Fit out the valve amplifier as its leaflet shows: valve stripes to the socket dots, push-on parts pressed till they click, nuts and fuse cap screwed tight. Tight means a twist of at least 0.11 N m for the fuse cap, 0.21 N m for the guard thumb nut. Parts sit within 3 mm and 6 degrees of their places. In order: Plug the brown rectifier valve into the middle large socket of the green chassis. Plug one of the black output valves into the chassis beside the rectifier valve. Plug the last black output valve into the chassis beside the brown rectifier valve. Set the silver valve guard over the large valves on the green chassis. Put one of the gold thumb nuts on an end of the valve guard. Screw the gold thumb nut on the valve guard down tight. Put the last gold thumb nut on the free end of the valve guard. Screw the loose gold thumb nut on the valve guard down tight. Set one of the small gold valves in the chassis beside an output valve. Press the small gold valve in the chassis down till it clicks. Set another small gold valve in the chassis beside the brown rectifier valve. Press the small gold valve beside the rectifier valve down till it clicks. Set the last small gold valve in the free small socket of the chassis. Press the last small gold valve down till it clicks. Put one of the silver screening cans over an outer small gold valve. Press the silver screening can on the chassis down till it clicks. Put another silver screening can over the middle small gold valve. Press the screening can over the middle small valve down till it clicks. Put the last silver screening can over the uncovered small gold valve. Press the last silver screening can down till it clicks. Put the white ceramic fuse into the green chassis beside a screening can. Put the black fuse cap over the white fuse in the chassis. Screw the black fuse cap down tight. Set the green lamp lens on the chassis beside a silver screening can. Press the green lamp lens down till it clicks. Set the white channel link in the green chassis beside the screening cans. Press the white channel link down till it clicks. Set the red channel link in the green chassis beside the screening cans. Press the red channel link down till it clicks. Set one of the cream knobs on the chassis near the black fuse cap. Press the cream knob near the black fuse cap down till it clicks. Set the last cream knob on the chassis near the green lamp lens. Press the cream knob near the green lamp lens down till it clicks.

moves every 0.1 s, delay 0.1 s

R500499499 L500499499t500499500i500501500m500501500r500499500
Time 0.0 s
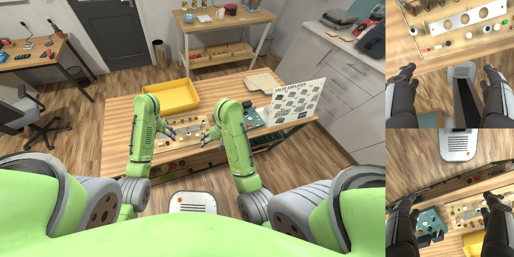C559 R532646319500600500400500506126t518426647i518574647m482574647r482426647e550611249 L460653334500600500600500495126t518574647i518426647m482426647r482574647e454613260

R497499510 L498489501500497500500t500494500i500506500m500506500r500494500
R492500529 L494474504501491501500t500488500i500512500m500512500r500488500
R489500541 L491471507501486501500t500489500i500512500m500512500r500488500e500486511
R488499544 L490478510501483501500t500491500i500511500m500511500r500489500e499491512
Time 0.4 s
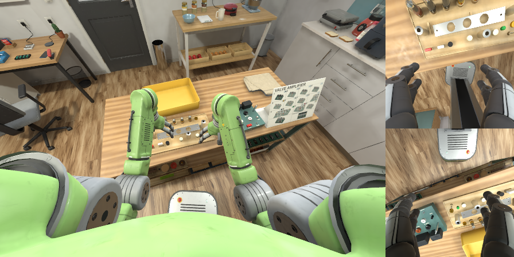C559 R530646327500600499400500506126t518426647i518574647m482574647r482426647e548611256 L458646336499600501600501503115t518565647i518435647m482435647r482565647e454610262

R500499544501503500500e493495539 L489485512501482500500t500494500i500511500m500511500r500489500e499495513
R518498543501508500500e499491534 L488489511502482501500t500495500i500511500m500511500r500489500
R533498532502511501500e507494524 L488491509502482501500t500495500i500511500m500511500r500489500
R542499516502512501500e511498509 L489492509502482501500t500493500i500511500m500511500r500489500
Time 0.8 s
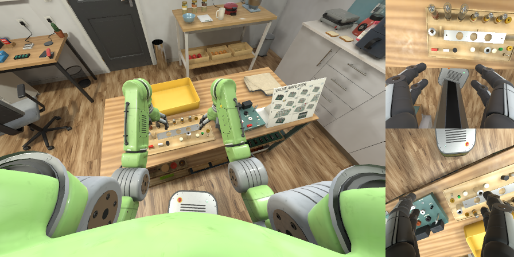C559 R534646345500600498401501513126t518426647i518574647m482574647r482426647e546608272 L453640340498600503595501530093t518557647i518448647m482448647r482552647e454607266

R545499505502512500500e513501502 L490492509502481501500t500492500i500511500m500511500r500489500
R545499501501512499500 L489492509502481501500t500492500i500511500m500511500r500489500
R544500499500512499500 L489493510502482500500t500491500i500512500m500512500r500488500
R543500498500512500500 L488493511502482500500t500491500i500512500m500512500r500488500
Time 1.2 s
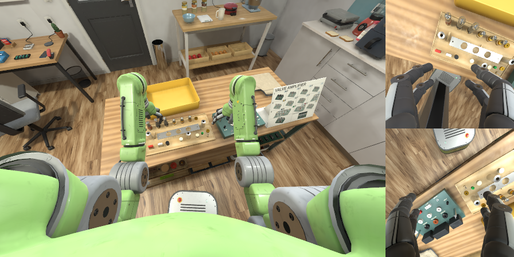C559 R552646348500600500405500531126t518426647i518574647m482574647r482426647e551607275 L448637345496600504583501556071t518548647i518460647m482460647r482540647e452606271

R543499497500512500500 L488494511502482500500t500491500i500506500m500506500r500494500
R543499495500512499500 L489494510503482501500t500490500i500506500m500506500r500494500
R543499492500512499500 L489494510503482501500t500488500
R543499489500512499500 L488495510503482500500t500496499i500508498m500508498r500492498
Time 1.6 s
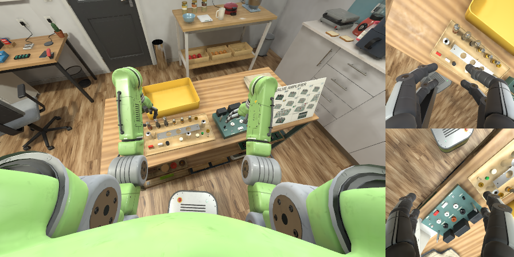C559 R571646346499600500412500547126t518426647i518574647m482574647r482426647e557607274 L443635350495600506565499576051t518536647i518469647m482469647r482531647e451605276

R542499487500512499500 L488495510503482500500t500486496i500523493m500523493r500477493
R541500486500512499500 L489496510503482500500t500498500i500502500m500502500r500498500
R540500485500512499500 L488497510503481500500t500490498i500509498m500509498r500491498e496498510
R540499483500512499500 L488497510503481500500t500503502i500488503m500488503r500512503e496497510
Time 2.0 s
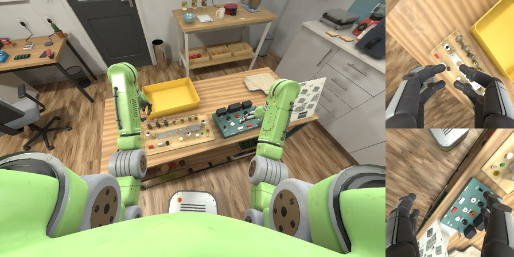C559 R590646341499600500422500563126t518426647i518574647m482574647r482426647e562607273 L438633355493599508541495591028t518526645i518482644m482482644r482518644e449605281

R539499481500512499500 L489497510503482499500e496497509
R538500479500512500500 L488498510503482499500e496497509
R537499477500512500500 L488499510503482500500e496497508
R536499475500512499500 L488499510504482500500e496498508
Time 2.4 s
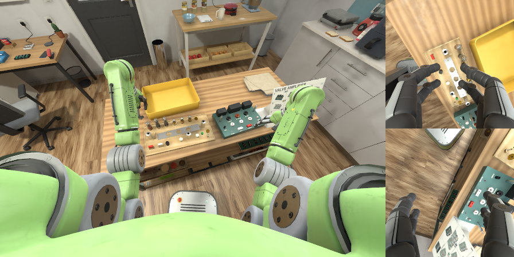C559 R606646333499600500435499576126t518426647i518574647m482574647r482426647e567608271 L433633360492599510514492599039t518528647i518473646m482473646r482527646e448604285

R535499473500512499500 L488499510504482499500e496499509
R534500472499512499500 L488499509504482499500e496500509
R532499471499512499500 L488499510504482499500
R531499470500511500500 L488500510503482499500
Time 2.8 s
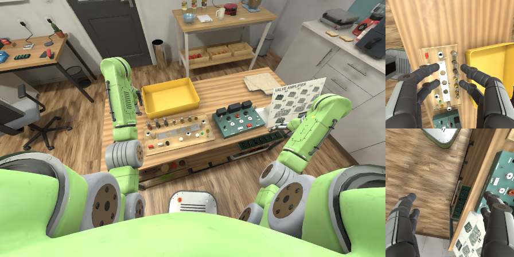C559 R622646321500600500450500586126t518426647i518574647m482574647r482426647e572608267 L428633365490599512487487598040t518528647i518472646m482472646r482528646e446603288

R530499468500511500500 L488499510504482499500
R529500467500512499500 L488499510504482499500
R527500466499512499500 L488499510504482499500
R525499464499512500500 L488499510504482499500
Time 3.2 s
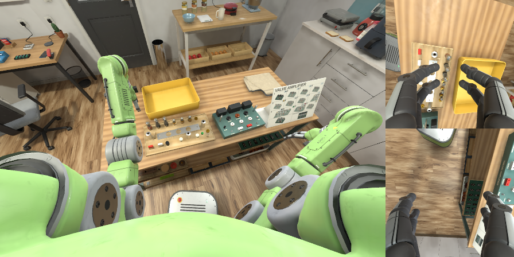C559 R634646307500600501465499594126t518426647i518574647m482574647r482426647e576608263 L423633371489598514461483590040t518528647i518472646m482472646r482528646e444604293

R523499463500512500500 L488500510504482498500
R522499462500512499500 L488499510504482498500
R520499461499512499500 L488499510504482498500
R518499461499512500500 L488499510504482498500
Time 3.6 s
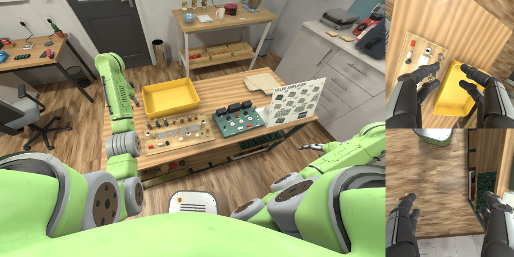C559 R645646291500600501483499599126t518426647i518574647m482574647r482426647e579608258 L418633376487598516437480575040t518528647i518472646m482472646r482528646e441605298

R517499460500512500500 L488500510504482498500
R515500459500512500500e504497488 L488500510505482499500
R510500469499508499500 L488499510505482499500
R504499485499504499500 L487499510505482498500
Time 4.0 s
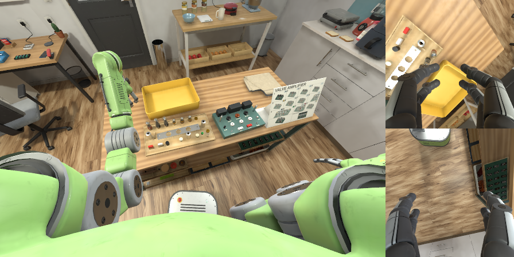C559 R651646274499600501501499600126t518426647i518574647m482574647r482426647e582607253 L413633381485597518419478554040t518528647i518472646m482472646r482528646e439606302

L487500510505482497500
L488500511504483497500
L488499511504483498500
L488499510505482498500
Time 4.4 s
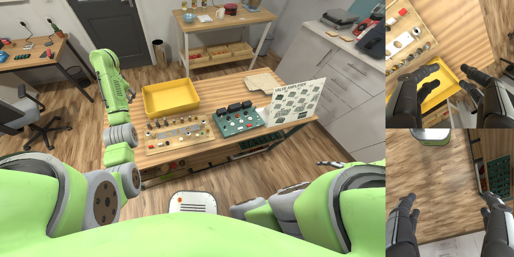C559 R652646273500600500503500600126t518426647i518574647m482574647r482426647e582607252 L408633386484597519407479529040t518528647i518472646m482472646r482528646e436605306

L488499509505482498500
L488499509505483497500
L488499510506483497500
L488499510506482497500
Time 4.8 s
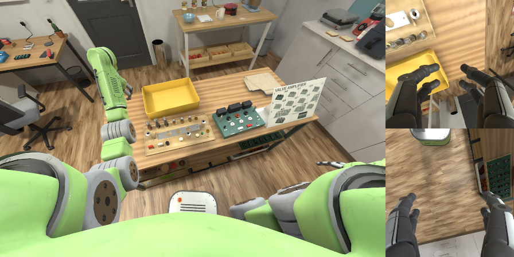C559 R652646273500600500502500600126t518426647i518574647m482574647r482426647e582607252 L402633391483596521402482501040t518528647i518472646m482472646r482528646e434604310

L488499510505482497500
L488499510505483497500
L488499510505483497500
L488499510506482497500
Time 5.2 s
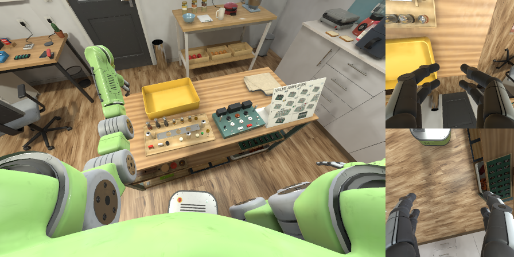C559 R652646273500600500502500600126t518426647i518574647m482574647r482426647e582607252 L397633396481595523404487474040t518528647i518472646m482472646r482528646e432602313

L488499510506482497500
L489499510506483497500
L489499510506483497500
L488499509506483497500
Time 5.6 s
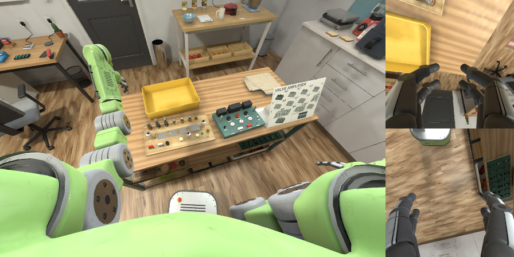C559 R652646273500600500502500600126t518426647i518574647m482574647r482426647e582607252 L393633401479595525414495449040t518528647i518472646m482472646r482528646e429600316

L491499507504487497500
hold
L499499499501499500500
hold
